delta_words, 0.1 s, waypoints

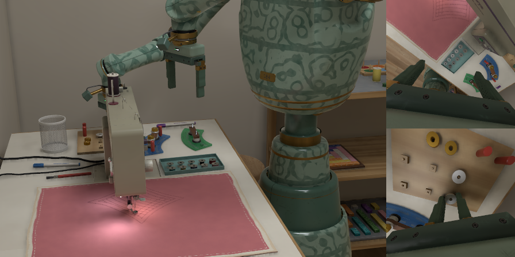R -265 670 1920, 0 100 1, -65 0 76, 25. L -29 444 1605, 0 100 0, -63 0 78, 110. Base. Camera 696, -1 33 94, 100 2 0

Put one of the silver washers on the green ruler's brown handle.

R right 1 up 18 tipaway 0 close 3 L right 0 tipaway 0 B500500500
